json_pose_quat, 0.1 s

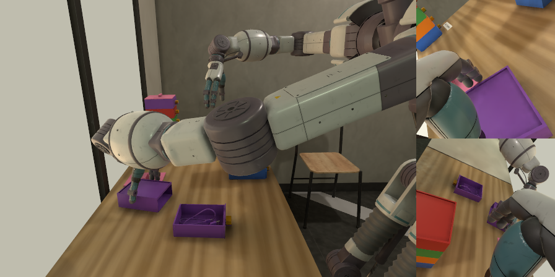R 540 -420 300, -2 0 -100, 32 95 -1, 119, tips 21 -19 149, 30 135 151, 6 135 152. L 797 -98 57, 0 0 -100, 25 97 0, 119, tips 22 24 146, 30 -140 148, 6 -141 149. Base. Camera 540 757 509, 3 -95 -31, -100 -3 -3
{"right": {"position": [0.540, -0.420, 0.300], "rotation": [0.007, -0.164, -0.987, 0.002], "gripper": 0.119, "thumb": [0.021, -0.019, 0.149], "index": [0.030, 0.135, 0.151], "middle": [0.006, 0.135, 0.152]}, "left": {"position": [0.797, -0.098, 0.057], "rotation": [0.000, -0.126, -0.992, 0.000], "gripper": 0.119, "thumb": [0.022, 0.024, 0.146], "index": [0.030, -0.140, 0.148], "middle": [0.006, -0.141, 0.149]}, "base": [0.000, 0.000, 0.000]}

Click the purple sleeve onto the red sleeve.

{"right": {"middle": [0.006, 0.135, 0.153]}, "left": {"position": [0.796, -0.098, 0.040], "rotation": [-0.001, -0.126, -0.992, 0.000], "thumb": [0.022, 0.019, 0.149], "index": [0.030, -0.135, 0.151], "middle": [0.006, -0.136, 0.151]}}
